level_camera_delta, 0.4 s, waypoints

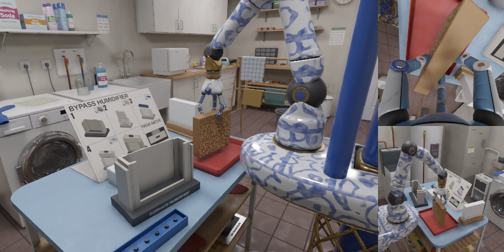R 96 285 936, 0 100 0, -68 0 73, 51, tips 0 -32 147, 29 18 147, -29 18 147. Base. Camera 1294, 0 34 94, 100 1 0

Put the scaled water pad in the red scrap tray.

R500524500500500500485t500519493i491488496m507488496 B500500500
